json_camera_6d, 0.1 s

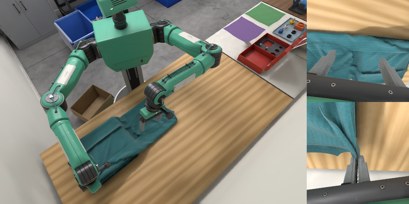R -299 408 879, -17 61 77, 76 58 -30, 4. L -14 106 889, -10 68 72, -78 40 -48, 90. Base. Camera 1900, -7 -51 -86
{"right": {"position": [-0.299, 0.408, 0.879], "rotation": [0.634, -0.533, 0.560, 0.755, 0.582, -0.301], "gripper": 0.004}, "left": {"position": [-0.014, 0.106, 0.889], "rotation": [0.616, 0.615, -0.493, -0.782, 0.396, -0.482], "gripper": 0.090}, "base": [0.000, 0.000, 0.000]}

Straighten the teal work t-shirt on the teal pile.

{"right": {"position": [-0.295, 0.417, 0.883], "rotation": [0.667, -0.506, 0.548, 0.726, 0.609, -0.321], "gripper": 0.002}, "left": {"position": [-0.013, 0.106, 0.889], "rotation": [0.615, 0.615, -0.493, -0.782, 0.396, -0.482], "gripper": 0.090}, "base": [0.000, 0.000, 0.000]}
